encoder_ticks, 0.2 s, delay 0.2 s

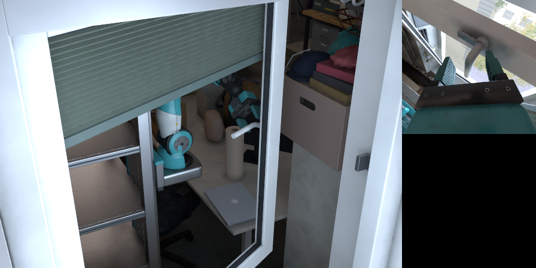R joints -4 -8 140 74 26 -71, 427 -324 1455, -5 -87 -49, 45 -46 77, 62. Torso joints 939. Camera -396 -1608 2189, 39 80 -46, 90 -45 -2
2008,1960,3637,2888,2340,1244,62,939

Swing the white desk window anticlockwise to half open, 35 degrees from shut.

1976,2207,3619,2891,2299,1307,75,939
